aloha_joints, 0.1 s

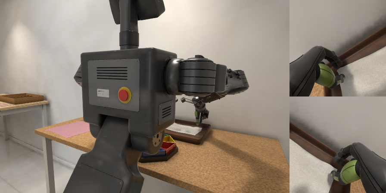R joints 87 17 -112 65 -129 42 -103, 678 -81 53, 13 6 -99, 99 1 13, 22, tips 15 28 124, 24 66 126, 6 66 125, -10 40 66, -21 39 59. L joints 55 17 -52 66 25 -58 40, 682 117 49, 13 -7 -99, -99 1 -13, 23, tips 15 -28 124, 24 -66 125, 6 -65 125, -10 -40 66, -21 -39 59. Torso joints 413. Base. Camera -448 -349 386, 85 51 -14, 52 -85 1
[0.965, 0.305, -0.902, 1.152, 0.438, -1.015, 0.707, 0.23, 0.015, -0.028, 0.124, 0.024, -0.066, 0.125, 0.006, -0.065, 0.125, -0.010, -0.040, 0.066, -0.021, -0.039, 0.059, 1.510, 0.296, -1.963, 1.137, -2.257, 0.728, -1.805, 0.23, 0.015, 0.028, 0.124, 0.024, 0.066, 0.126, 0.006, 0.066, 0.125, -0.010, 0.040, 0.066, -0.021, 0.039, 0.059, 0.413, 0.000, 0.000, 0.000]

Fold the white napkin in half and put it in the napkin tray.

[0.957, 0.322, -0.901, 1.218, 0.461, -1.101, 0.711, 0.23, 0.015, -0.028, 0.124, 0.024, -0.066, 0.125, 0.006, -0.065, 0.125, -0.010, -0.040, 0.066, -0.022, -0.040, 0.059, 1.526, 0.328, -1.963, 1.225, -2.233, 0.778, -1.793, 0.23, 0.015, 0.027, 0.125, 0.024, 0.066, 0.126, 0.006, 0.066, 0.125, -0.010, 0.040, 0.066, -0.021, 0.039, 0.059, 0.412, 0.000, 0.000, 0.000]
